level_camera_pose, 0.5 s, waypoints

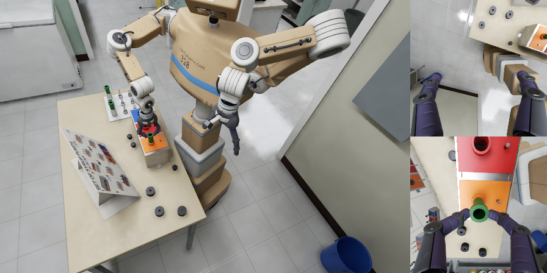R -193 883 702, 1 100 2, 91 -1 41, 26, tips 0 -21 145, 0 22 146. L 109 576 461, 0 100 0, -70 0 71, 126, tips 0 75 146, 0 -74 147. Base. Camera 1093, 8 78 63, 100 -10 0
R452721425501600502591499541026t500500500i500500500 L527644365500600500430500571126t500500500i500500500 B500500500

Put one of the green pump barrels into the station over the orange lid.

R452731425501600501591499541011t500524489i500464482
